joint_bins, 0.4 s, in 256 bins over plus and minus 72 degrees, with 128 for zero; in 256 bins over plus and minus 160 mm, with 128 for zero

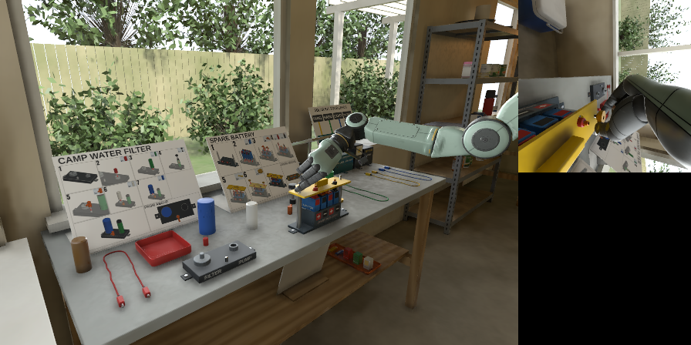R joints -1 34 63 51 -72 -127, 783 171 153, 67 22 -71, -29 96 2, 12, tips 19 34 149, 21 77 150, 8 54 75, -14 52 67. Torso joints 690. Base. Camera 304 1008 481, 59 -76 -28, -79 -61 -1

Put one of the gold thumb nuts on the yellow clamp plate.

127 126 130 127 131 131 0 129 128 128 128 128 128 128 128 128 128 128 128 128 128 128 128
